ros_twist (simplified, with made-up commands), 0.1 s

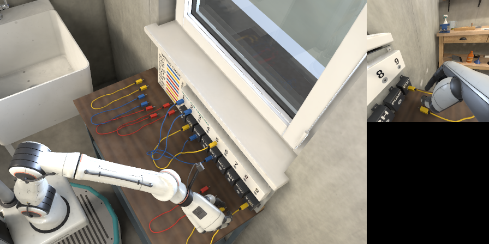R 630 -444 102, 64 -2 -77, -2 -100 0, 6, tips 21 47 176, 22 86 178, 9 62 105, -14 57 94, -31 56 85. Base. Camera 226 -631 1248, 35 43 -83, 83 -56 7

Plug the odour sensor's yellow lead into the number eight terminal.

twist: {linear: {x: -0.093, y: 0.110, z: -0.045}, angular: {x: -0.02, y: 0.05, z: 0.14}}
gripper: {position: 0.000}
thumb: {thumb_x: 0.001, thumb_y: 0.017, thumb_z: 0.000}
index: {index_x: 0.012, index_y: -0.028, index_z: 0.001}
middle: {middle_x: 0.000, middle_y: 0.000, middle_z: 0.000}
ring: {ring_x: 0.000, ring_y: 0.000, ring_z: 0.000}
little: {little_x: 0.000, little_y: 0.000, little_z: 0.000}
cmd_vel: {linear: {x: 0.000, y: 0.000}, angular: {z: 0.00}}
